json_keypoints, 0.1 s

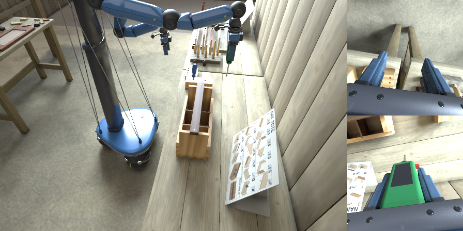R 753 -181 398, 3 0 -100, 0 100 0, 46. L 324 238 159, 12 2 -99, 0 100 2, 65. Base. Camera 628 -1305 993, -12 71 -69, 99 16 -1
{"right": {"points": [749.7, -181.5, 517.7, 753.1, -214.2, 397.7, 753.1, -148.2, 397.9]}, "left": {"points": [310.2, 236.2, 278.1, 324.4, 280.8, 159.6, 324.6, 195.5, 158.3]}, "base": [0.0, 0.0, 0.000]}

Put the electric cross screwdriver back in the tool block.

{"right": {"points": [744.6, -169.0, 509.4, 748.1, -196.8, 389.3, 748.1, -140.5, 389.5]}, "left": {"points": [309.7, 236.2, 278.2, 323.9, 280.8, 159.8, 324.2, 195.5, 158.4]}}
